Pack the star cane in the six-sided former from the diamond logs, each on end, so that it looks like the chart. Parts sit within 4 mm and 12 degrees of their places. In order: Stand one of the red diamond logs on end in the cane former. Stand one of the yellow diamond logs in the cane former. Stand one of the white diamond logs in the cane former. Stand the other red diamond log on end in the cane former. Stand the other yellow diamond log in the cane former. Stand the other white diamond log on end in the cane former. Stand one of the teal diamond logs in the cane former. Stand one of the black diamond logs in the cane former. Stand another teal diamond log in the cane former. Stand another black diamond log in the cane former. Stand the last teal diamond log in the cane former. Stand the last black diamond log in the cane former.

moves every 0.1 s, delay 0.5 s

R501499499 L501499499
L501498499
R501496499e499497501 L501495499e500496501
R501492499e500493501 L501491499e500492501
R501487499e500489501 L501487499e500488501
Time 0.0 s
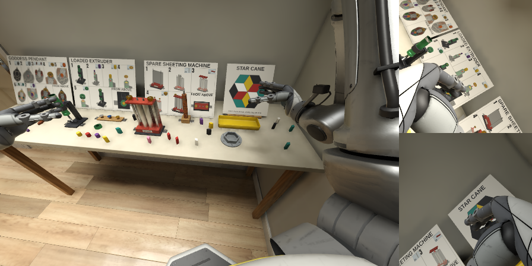C542 R555554364419515557557495582104t509490633i525612635m507613635r489613631e550475317 L391554335572501569569488428103t509510633i525388635m507387635r489387631e355591205

R502484499e499486501 L501484499e500485502
R501481499e499482501 L501480499e500482502
R501478499e499479500 L501477499e500479502
R501475499e498476498 L501474499e499476502
R501473499e496475496 L501472499e498475503
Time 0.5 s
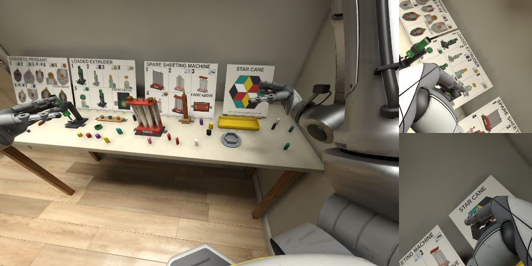C542 R555554363419515557557495582104t509490633i525612635m507613635r489613631e550475316 L391553335572501569569488428103t509510633i525388635m507387635r489387631e355591205

R501476499e497478498 L501475499e499477502
R501479499e499480501 L501479499e500480502
R501478500e499479500 L501478500e500479502
R501479500e500480501 L502478499e500479502
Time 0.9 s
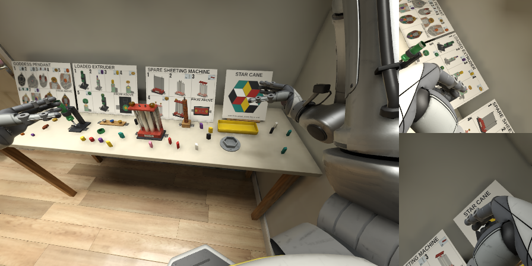C542 R555554363419515557557495582104t509490633i525612635m507613635r489613631e550475316 L391553335572501569569488428103t509510633i525388635m507387635r489387631e355591205

R501479499e500480501 L502478499e500480501
R502478499e499480501 L501478499e500479502
R502479499e499480501 L501479499e500480501
R501480499e500481502 L501480499e500481501
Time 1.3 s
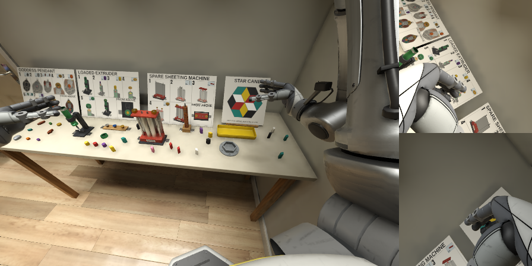C542 R555552363419515557557496582104t509490633i525612635m507613635r489613631e549474315 L391552335572501569569488428103t509510633i525388635m507387635r489387631e354590205

R501479499e499480501 L501478499e500480502
R501479499e499480501 L501478499e500479502
R501478499e499479500 L501477499e499478502
R501478499e499479500 L501478499e500479502
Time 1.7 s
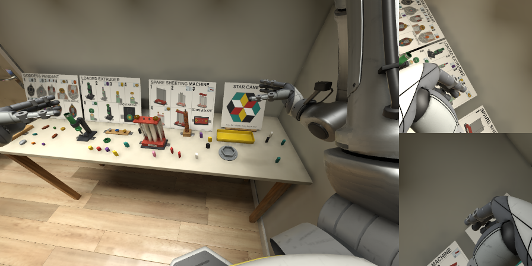C542 R555552364419515557557496582104t509490633i525612635m507613635r489613631e549474315 L391552335572501569569488428103t509510633i525388635m507387635r489387631e354590205

R501479499e499480501 L502478499e500480502
R501479499e499480501 L502478499e500480502
R502479499e499480501 L501478499e500479502
R502479499e500481502 L501479499e500480501
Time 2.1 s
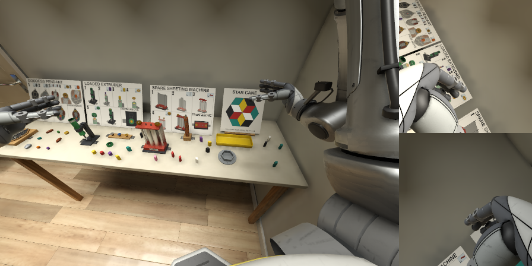C542 R555552364419515557557495582104t509490633i525612635m507613635r489613631e549474315 L391552335572501569569488428103t509510633i525388635m507387635r489387631e354590205

R501479499e500480501 L501479499e500480501
R501478499e499479500 L501477499e500479502
R502478499e498479500 L501477499e500479502
R501478499e499479500 L502477499e500479502
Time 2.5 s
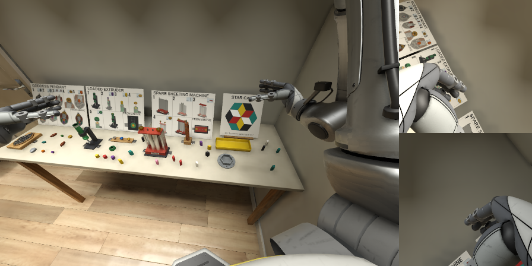C542 R555552364419515557557496582104t509490633i525612635m507613635r489613631e549474315 L392552335572501569569488428103t509510633i525388635m507387635r489387631e354590205

R501479499e499480501 L502479499e500479501
R502480499e500481502 L501480499e500480501
R502479499e499480501 L501479499e500480501
R501479499e499480501 L501478499e500480502
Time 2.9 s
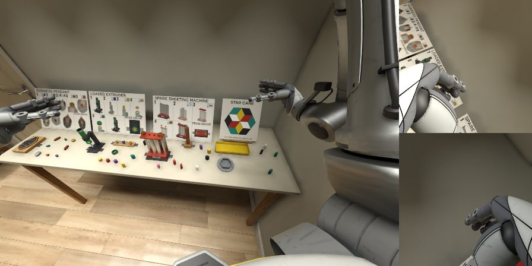C542 R555552363419515557557496582104t509490633i525612635m507613635r489613631e549474315 L391552335572501569569488428103t509510633i525388635m507387635r489387631e354590205

R501478498e498479500 L502476499e500479502
R501479498e499480501 L501478499e500479502
R501479499e499480501 L501479498e500480501
R502480499e500481503 L501480499e501481501
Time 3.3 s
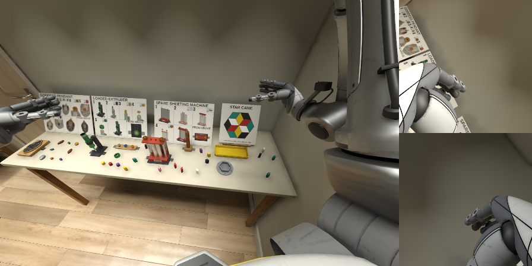C542 R555553364419515557557495582104t509490633i525612635m507613635r489613631e549474315 L391552335572501569569488428103t509510633i525388635m507387635r489387631e354590205

R502483499e502484506 L502483499e502483501
R502488499e502488506 L502487499e501487501
R502492500e500493503 L502491499e500491501
Re499496500 L501495499
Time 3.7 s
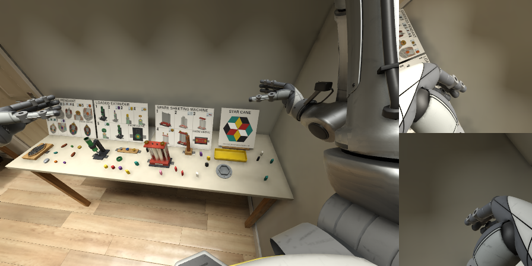C542 R555553363419515557557495582104t509490633i525612635m507613635r489613631e549474315 L391552335572501569569488428103t509510633i525388635m507387635r489387631e354590205

R501497499
hold
hold
hold
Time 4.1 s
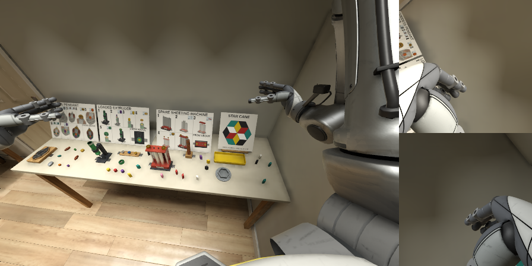C542 R555554363419515557557495582104t509490633i525612635m507613635r489613631e550475317 L392554334572501569569488428103t509510633i525388635m507387635r489387631e355591204

hold
B501502498
B505509494
B509518488
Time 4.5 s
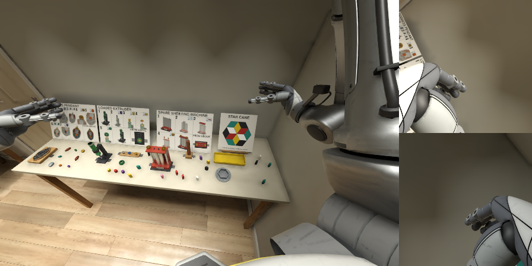C542 R555554363419515557557495582104t509490633i525612635m507613635r489613631e550475316 L391554334572501569569488428103t509510633i525388635m507387635r489387631e355591204

L497500500 B514527482
B518535476
B523542471
B526548467
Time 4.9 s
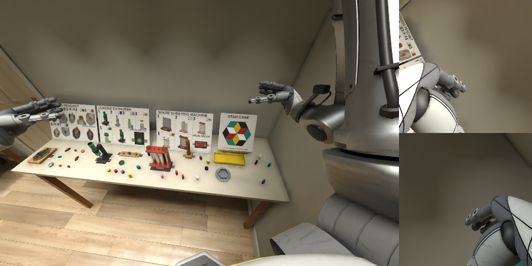C542 R555554363419515557557496582104t509490633i525612635m507613635r489613631e549475317 L391553334572501569569488428103t509510633i525388635m507387635r489387631e355591204

B529553463
B531556461
B532559459
B533560458
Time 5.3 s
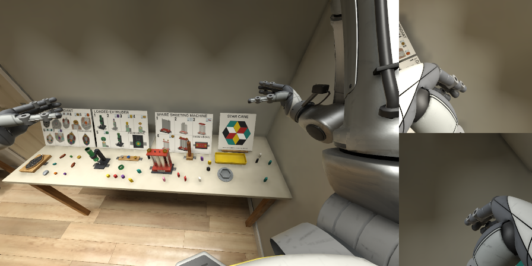C542 R555554364419515557557496582104t509490633i525612635m507613635r489613631e550475317 L391553335572501569569488428103t509510633i525388635m507387635r489387631e356591203

B533560458
B532558459
R502500499 B531556461
B528551465
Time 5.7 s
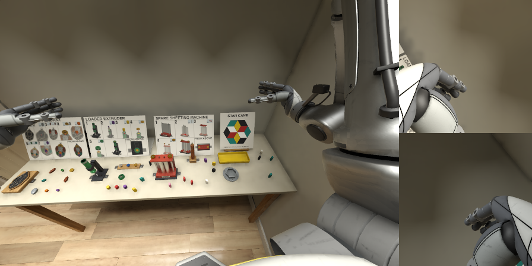C542 R555554364419515557557496582104t509490633i525612635m507613635r489613631e552475317 L391553335572501569569488428103t509510633i525388635m507387635r489387631e358591202

B525546468
B521539472
B517532478
B512524484
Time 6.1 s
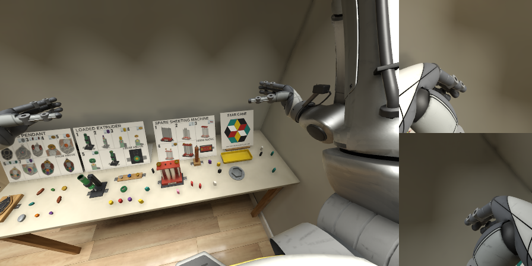C542 R555554364419515557557495582104t509490633i525612635m507613635r489613631e552475317 L392554335572501569569488428103t509510633i525388635m507387635r489387631e359591202

B508515490
B503506495
hold
hold
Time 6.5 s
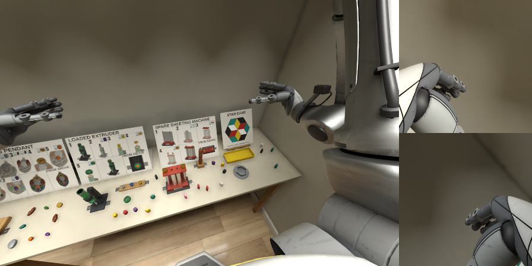C542 R556554363419515557557495582104t509490633i525612635m507613635r489613631e553475316 L392554334572501569568488428103t509510633i525388635m507387635r489387631e358591203

hold
hold
hold
Rm500499500
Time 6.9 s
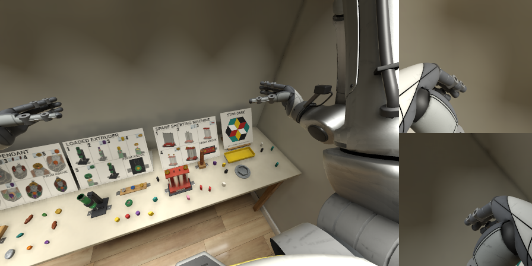C542 R556554363419515557557495582104t509490633i525612635m507613635r489613631e552475316 L392554334572501569568488428103t509510633i525388635m507387635r489387631e356591204

Ri497500500m499484499r500491501
Ri494500500m498457486r499460495
Ri493500499m500443461r500435467
Ri495500499m501457450r501446447
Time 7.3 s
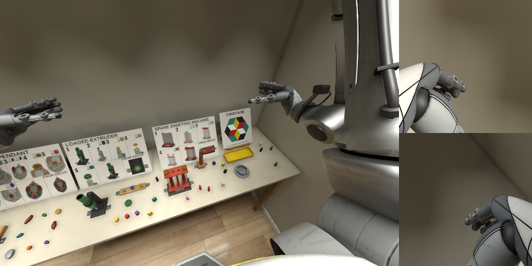C542 R555554363419515557557496582104t509490633i525612635m507613635r489613631e550475316 L391553335572501569569488428103t509510633i525388635m507387635r489387631e354591204

Rm502482464r502476454
L501499499
Rm500499496r500499492
Rr500501495
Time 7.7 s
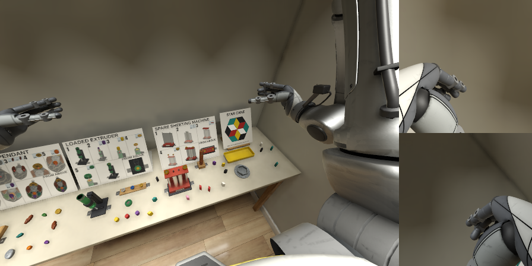C542 R555554363419515557557496582089t509490633i520612635m505577626r488582629e550475316 L391553334572501569569488428103t509510633i525388635m507387635r489387631e355591204

Rm500500499
Rr500501498
R502500499
R504500499500500499500
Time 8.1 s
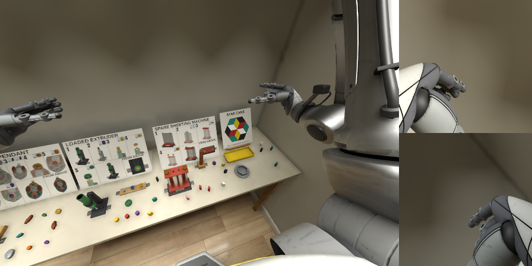C542 R555554363419515557557496582074t509490633i517612634m507547582r489542576e550475316 L392554334572501569569488428103t509510633i525388635m507387635r489387631e355591204

R506500499500501498500
R509500499500501497500e495503503
R512501498500502495500e492505505
R516501498500502493500e491506506
R519501499500502492500e490507506
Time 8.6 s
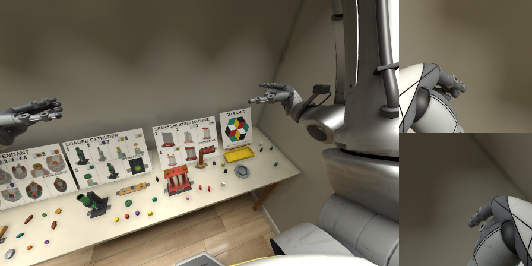C542 R555554363419515557557495582074t509490633i517612634m506547580r489543572e550475316 L392553334572501569569488428103t509510633i525388635m507387635r489387631e355591204

R521500499500502491500e488508507
R523498498500503489500e486509508
R526497497499503487500e484511509
R527495496499503485500e483513509
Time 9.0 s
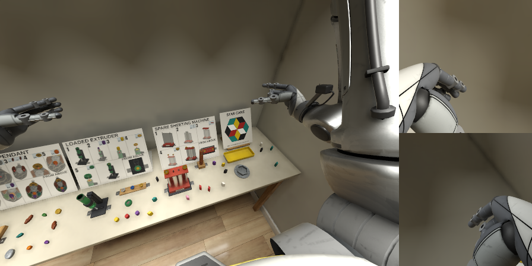C542 R558555363421519558558493581074t509490633i517612634m506547580r489543572e548476317 L392553334572501569569488428103t509510633i525388635m507387635r489387631e355591204

R527492496500503484500e482514509
R527489495500503483500e480516510
R526486495499503481500e478520510
R524482495499502480500e476521511
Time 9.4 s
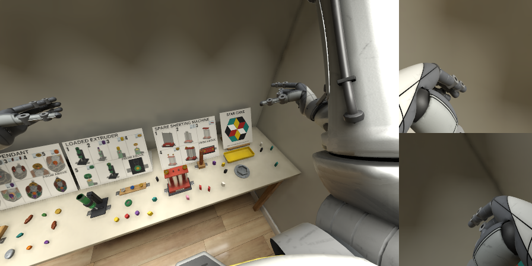C542 R567555363426530560559485580074t509490633i517612634m506547580r489543572e544479320 L392553334572501569569488428103t509510633i525388635m507387635r489387631e355591204

R521478495499501479500e476523510
R517474495499500477500e475525510
R512470495499500476500e473528509
R506467496499499475500e472530508
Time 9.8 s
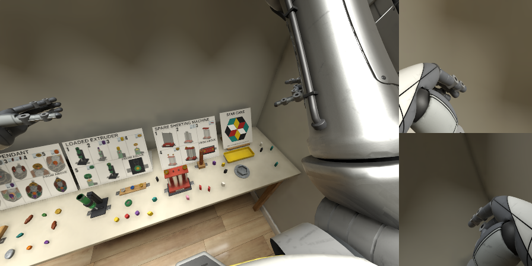C542 R579553362438547562557472578074t509490633i517612634m506547580r489543572e537485324 L392553334572501569569488428103t509510633i525388635m507387635r489387631e355591204

R499466497498498474500e471533507
R492465498497497473500e471535506
R486466499496498473500e471541506
R483470499496501475500e474548507
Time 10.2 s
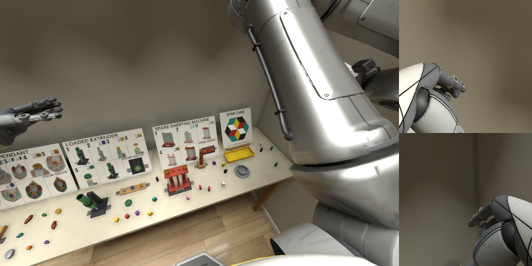C542 R589544360457566562546457578074t509490633i517612634m506547580r489543572e527494328 L392553334572501569569488428103t509510633i525388635m507387635r489387631e355591204

R485477500495505477500e479557510
R492487501495512480500e489564511
R502495502497518484500e497569512
R508501503500521487500e506574512
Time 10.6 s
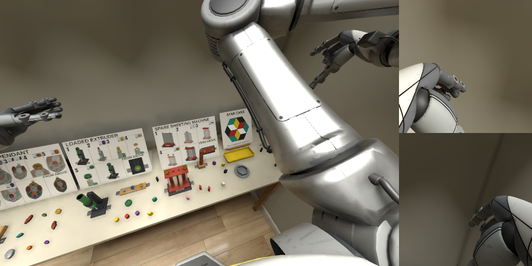C542 R590530358485580558525446581074t509490633i517612634m506547580r489543572e516507331 L392553334572501569569488428103t509510633i525388635m507387635r489387631e355591204

R510504503503522488500e510576508
R507503503506521487500e515577503
R501502503508518484500e520579498
R492500506508512479500e523579492
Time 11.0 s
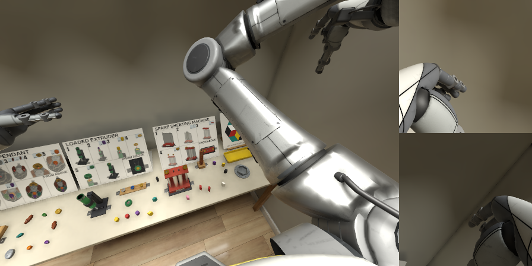C542 R585520358519584551513447584074t509490633i517612634m506547580r489543572e508530335 L392554334572501569569488428103t509510633i525388635m507387635r489387631e355591204

R483499510505506473500e528578488
R471498515501500466500e535575483
R458502521496494458500e540572478
R443511525490489451500e545569473
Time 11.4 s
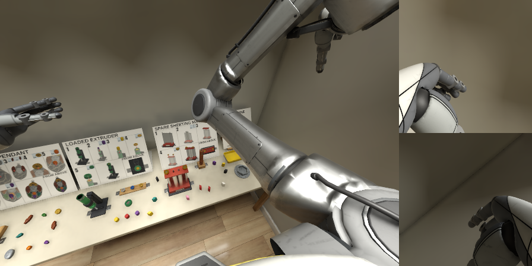C542 R588520359549576542528441576074t509490633i517612634m506547580r489543572e512560339 L392553334572501569569488428103t509510633i525388635m507387635r489387631e355591204

R430526527485486446500e550565467
R419546527482483444500e553560461
R411570523480479444500e554555455
R405598519476472444500e555548451
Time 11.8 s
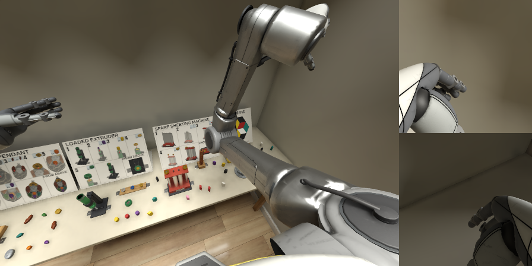C542 R581518364578548540509428569074t509490633i517612634m506547580r489543572e524591335 L392553334572501569569488428103t509510633i525388635m507387635r489387631e355591204

R407622516470466449500
R421625512467466460500e542522468
R442608507468469472500e528509484
R456591504470473480500e519501495
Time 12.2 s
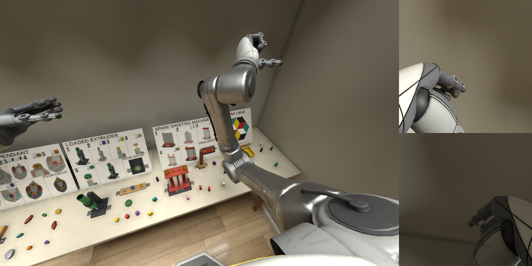C542 R551527376585491552449461576074t509490633i517612634m506547580r489543572e544618321 L392554334572501569569488428103t509510633i525388635m507387635r489387631e355591204

R465579498472475485500e514497502
R470571491473476487500e511495505
R474564485474476489500e510494507
R477559479475476490500e509494507
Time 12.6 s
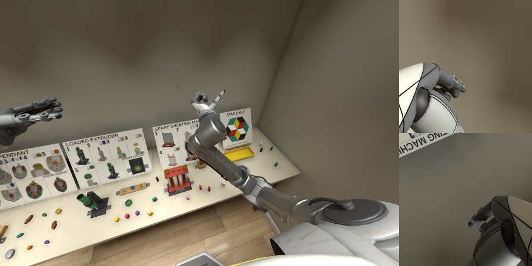C542 R510573384537473589420538545074t509490633i517612634m506547580r489543572e563634303 L392553334572501569569488428103t509510633i525388635m507387635r489387631e355591204

R480555473476477492500e508494507
R484550468477477494500e509494507
R488544466478478495500
R493539465480480496500
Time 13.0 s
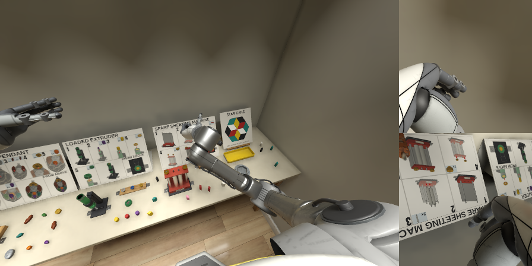C542 R491610384499507600426567494074t509490633i517612634m506547580r489543572e569635301 L392554334572501569569488428103t509510633i525388635m507387635r489387631e355591204

R497534466480482498500e514490509
R502531467480485499500e517487511
R509532467480488498500i503515497e520486511
R519536466480490496500i502532495e524487508
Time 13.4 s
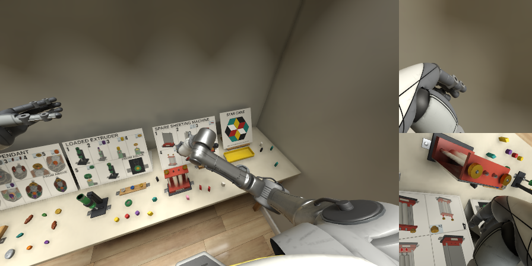C542 R480636373470541586445566449074t509490633i517612634m506547580r489543572e573633303 L392553334572501569569488428103t509510633i525388635m507387635r489387631e355591204

R503499499500500500500t500503501i500547495e499500501
R502497505504502500500t504524501i499545500e493504498
Ri501545497
Ri503533494
